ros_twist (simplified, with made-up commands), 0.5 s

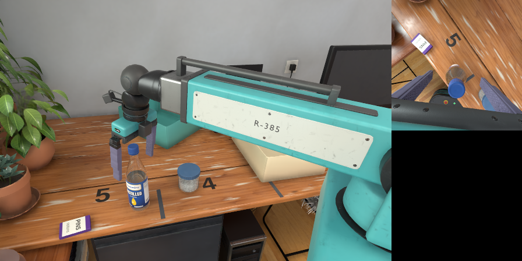R 646 6 174, 14 0 -99, 1 -100 0, 128. Camera 196 428 622, 43 -76 -49, -86 -51 3

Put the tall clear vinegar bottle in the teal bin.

twist: {linear: {x: -0.001, y: 0.002, z: -0.073}, angular: {x: 0.00, y: 0.00, z: 0.00}}
gripper: {position: 0.128}
